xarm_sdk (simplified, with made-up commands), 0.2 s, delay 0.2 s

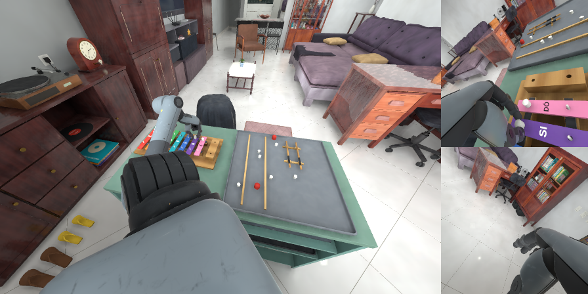R 335 -502 365, 0 0 -100, 100 0 0, 96, tips 17 -13 122, 29 106 123, 6 107 125, -18 107 121. L 242 646 65, 0 -1 -100, -100 0 0, 2, tips 17 -33 123, 25 -59 124, 6 -44 68, -13 -42 60. Base. Head 62 46. Camera 88 71 577, 33 61 -72, 88 -47 0
right.set_servo_cartesian([335.4, -502.0, 364.6, -180.0, 0.0, 90.0])
right.set_gripper_position(850)
right.move_thumb(16.8, -12.7, 121.9)
right.move_index(29.1, 106.0, 123.5)
right.move_middle(5.6, 107.0, 124.6)
right.move_ring(-18.0, 106.8, 121.1)
left.set_servo_cartesian([242.0, 646.5, 65.1, 180.0, -0.4, -89.9])
left.set_gripper_position(21)
left.move_thumb(17.2, -32.7, 122.9)
left.move_index(24.6, -58.7, 124.2)
left.move_middle(5.6, -44.3, 68.2)
left.move_ring(-13.4, -41.7, 60.2)
base.move(0.0, 0.0, 0.0)
head.move(62.0, 46.0)

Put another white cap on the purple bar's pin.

right.set_servo_cartesian([335.3, -502.0, 364.5, -180.0, 0.0, 90.0])
left.set_servo_cartesian([242.1, 646.6, 61.1, 180.0, -0.4, -89.9])
left.set_gripper_position(0)
left.move_thumb(18.0, -35.6, 122.2)
left.move_index(24.6, -55.9, 123.3)
left.move_middle(5.6, -44.3, 68.3)
left.move_ring(-13.5, -41.6, 60.3)
